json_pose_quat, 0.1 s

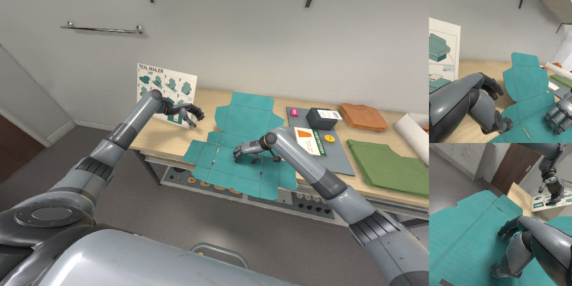R 543 -35 819, -2 1 -100, 6 100 1, 62, tips 11 11 123, 27 89 125, 6 89 124, -16 89 121. L 645 234 938, -19 -76 -62, -97 24 0, 53, tips 17 -12 123, 27 -81 124, 6 -81 124, -16 -82 121. Base. Camera 123 20 1409, 64 15 -76, 24 -97 0
{"right": {"position": [0.543, -0.035, 0.819], "rotation": [0.012, -0.031, -0.999, -0.006], "gripper": 0.062, "thumb": [0.011, 0.011, 0.123], "index": [0.027, 0.089, 0.125], "middle": [0.006, 0.089, 0.124], "ring": [-0.016, 0.089, 0.121]}, "left": {"position": [0.645, 0.234, 0.938], "rotation": [0.341, 0.555, -0.709, 0.269], "gripper": 0.053, "thumb": [0.017, -0.012, 0.123], "index": [0.027, -0.081, 0.124], "middle": [0.006, -0.081, 0.124], "ring": [-0.016, -0.082, 0.121]}, "base": [0.000, 0.000, 0.000]}

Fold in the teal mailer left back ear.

{"right": {"position": [0.537, -0.039, 0.804], "rotation": [0.024, -0.034, -0.999, -0.009], "gripper": 0.067, "thumb": [0.017, 0.006, 0.124], "index": [0.027, 0.088, 0.125], "middle": [0.006, 0.089, 0.125], "ring": [-0.017, 0.089, 0.121]}, "left": {"position": [0.647, 0.234, 0.935], "rotation": [0.340, 0.557, -0.710, 0.265], "index": [0.027, -0.082, 0.124], "ring": [-0.015, -0.081, 0.121]}}
